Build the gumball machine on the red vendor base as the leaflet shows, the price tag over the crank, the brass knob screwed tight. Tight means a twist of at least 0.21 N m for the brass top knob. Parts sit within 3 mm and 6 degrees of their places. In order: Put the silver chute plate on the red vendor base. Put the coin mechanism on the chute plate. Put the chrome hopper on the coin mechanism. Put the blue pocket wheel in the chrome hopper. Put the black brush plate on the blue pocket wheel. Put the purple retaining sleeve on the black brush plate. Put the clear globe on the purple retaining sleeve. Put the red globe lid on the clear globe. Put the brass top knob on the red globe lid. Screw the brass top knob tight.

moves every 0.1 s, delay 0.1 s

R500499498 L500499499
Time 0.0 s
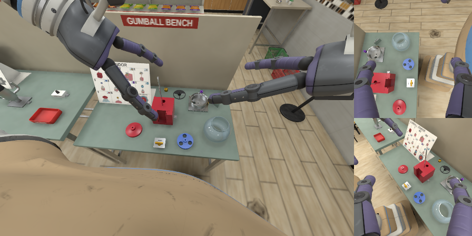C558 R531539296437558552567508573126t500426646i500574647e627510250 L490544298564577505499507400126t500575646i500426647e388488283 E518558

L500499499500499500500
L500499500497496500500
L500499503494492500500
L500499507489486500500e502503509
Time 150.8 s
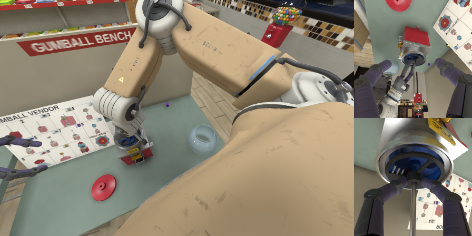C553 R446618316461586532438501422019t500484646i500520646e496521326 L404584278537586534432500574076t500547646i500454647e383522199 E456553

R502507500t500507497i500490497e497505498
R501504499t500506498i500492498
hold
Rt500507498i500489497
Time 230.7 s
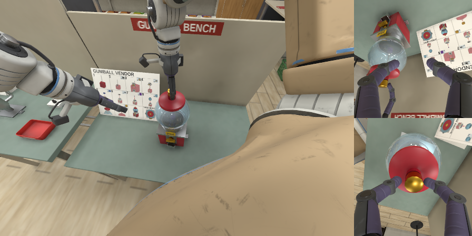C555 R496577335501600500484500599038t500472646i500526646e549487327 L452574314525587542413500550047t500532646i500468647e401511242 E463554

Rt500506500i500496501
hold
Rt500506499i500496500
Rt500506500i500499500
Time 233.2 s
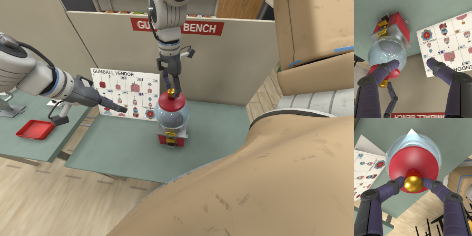C555 R496577335500600501542501409024t500480646i500521646e550494332 L452574314525587542413500550047t500532646i500468647e401511241 E463554

R499498496500554500500e496503502
R499498496499555500500i500466483e497502501
R499498497499555500500e497499499 L500499498
R499498497500554500500
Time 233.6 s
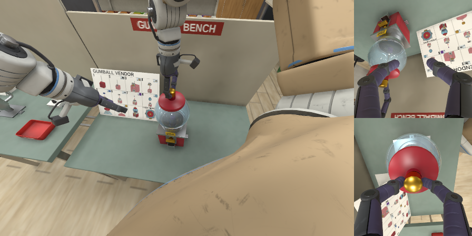C555 R496577335500600500461500408024t500480646i500521646e549493332 L452574314525587542413500550047t500532646i500468647e401511241 E463554

R499498497501555500500e498503502
R499498497500554501500e498499498
R499498497500554501500
R499498497500555500500e497503502
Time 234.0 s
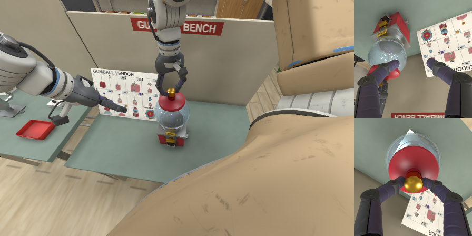C555 R496577335500600500407500464024t500480646i500521646e549493332 L452574314525587542413500550047t500532646i500468647e401511241 E463554

R499498498500555500500e497499499
R499498498500554500500e498498498
R499498498500555501500
R499498498500542501500
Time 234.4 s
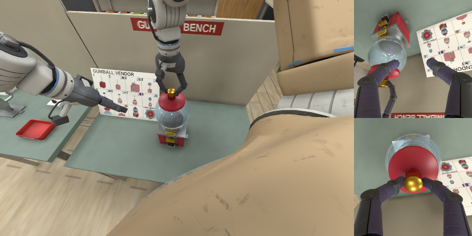C555 R496577335501600500410501543024t500480646i500521646e549493332 L452574314525587542413500550047t500532646i500468647e401511241 E463554

R499498498500521500500
hold
hold
Rt500519492i500474489
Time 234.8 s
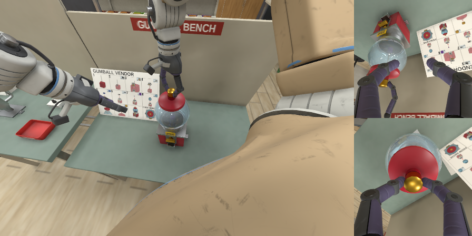C555 R496577335500600500433500574024t500480646i500521646e549495333 L452574314525587542413500550047t500532646i500468647e401511241 E463554

Rt500507498i500490498
Rt500499500i500501500
Rt500497500i500503500
Rt500495500i500505500
hold
Rt500497500i500502500
R501499498i500501500
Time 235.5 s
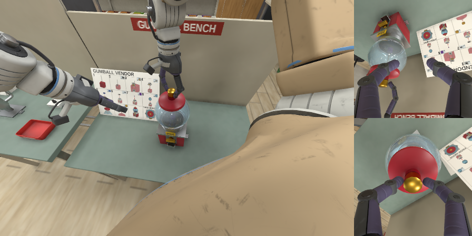C555 R496577335500600500433500574035t500474646i500526647e549494333 L452574314525587542413500550047t500532646i500468647e401511242 E463554

R501499498500496500500t500499500
R500499498500478500500e498496497
R500498498500457500500
R500498498500448500500i500501500
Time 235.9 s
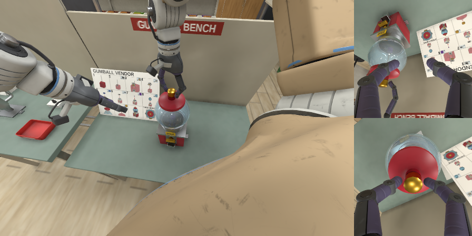C555 R496577335500600500418500557037t500473646i500526647e549494333 L452574314525587542413500550047t500532646i500468647e401511242 E463554

R500499499500446500500
R500499499500445500500e498494495
R500498498500445500500
R500498498500445500500
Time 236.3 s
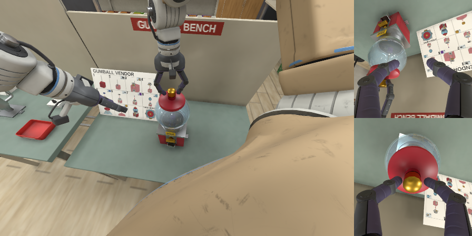C555 R496577335500600500402500480038t500473646i500527647e549492331 L452574314525587542413500550047t500532646i500468647e401511242 E463554

R500499498500446500500e497494495
R500499498500446500500
R500498498500446500500e499501501
R501499499500445500500
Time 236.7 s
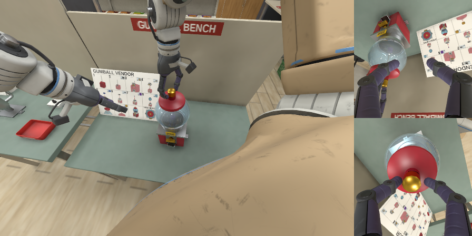C555 R496577335500600500448500415038t500473646i500527647e549489329 L452574314525587542413500550047t500532646i500468647e401511242 E463554

R501499499500446500500
R500498498500446500500e498501501
R500498498500445500500
R500499499500445500500
